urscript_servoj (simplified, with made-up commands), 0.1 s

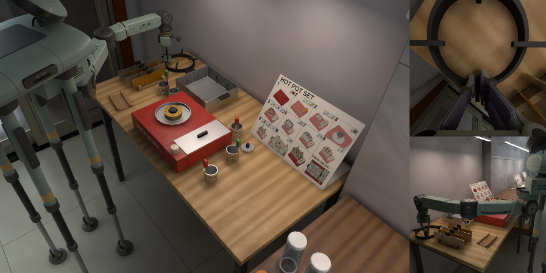R joints -34 95 93 55 84 91 42, 891 75 39, 0 0 -100, -89 -45 0, 7. Torso joints 608. Base. Camera -476 -1104 1080, 61 41 -68, 56 -83 0
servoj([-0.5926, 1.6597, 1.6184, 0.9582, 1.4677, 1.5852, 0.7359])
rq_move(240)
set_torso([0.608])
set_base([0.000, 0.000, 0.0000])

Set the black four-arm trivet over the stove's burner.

servoj([-0.5957, 1.6674, 1.6145, 0.9640, 1.4658, 1.5884, 0.7374])
rq_move(254)
